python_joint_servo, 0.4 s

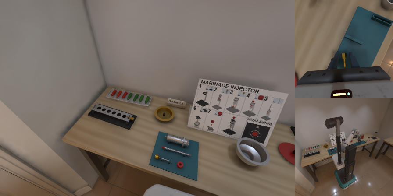R joints 69 50 81 4 28 -8, 318 -662 29, 15 -31 -94, -90 -44 0, 34. Torso joints 516. Base. Head 16 43. Camera 4 172 693, 70 20 -68, 27 -96 0
arm.servo_j([1.209, 0.872, 1.422, 0.065, 0.496, -0.141])
arm.gripper.move(0.034)
torso.move(0.516)
base.move(0.000, 0.000, 0.000)
head.move(0.274, 0.750)

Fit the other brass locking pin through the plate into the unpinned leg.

arm.servo_j([1.208, 0.880, 1.419, 0.062, 0.492, -0.137])
arm.gripper.move(0.000)
